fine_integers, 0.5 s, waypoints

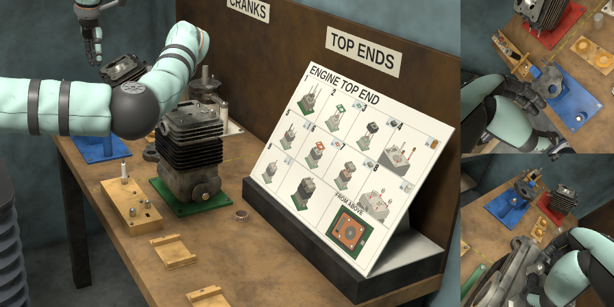R 544 -32 992, -1 -1 -100, 10 99 -1, 4, tips 14 27 89, 15 50 91, 5 37 60. L 455 230 1047, -1 -42 -91, 0 -91 42, 32, tips 13 -16 105, 20 -61 105, 5 -62 105. Base. Camera 95 -1165 1477, 42 79 -44, 89 -46 2
54443,-3245,99214,-1626,-31311,205,365,1438,2714,8948,1532,5003,9136,505,3676,5972,45494,22957,104719,27066,-61,-145,3249,1276,-1642,10486,2030,-6124,10544,512,-6179,10533,0,0,0

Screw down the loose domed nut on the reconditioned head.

54322,-3621,99184,-17834,-25838,107,0,1548,3328,8670,1725,4208,8730,504,3679,5501,45509,22988,104696,27070,-59,-141,3255,1239,-1614,10488,2047,-6143,10582,503,-6212,10522,2,2,-4
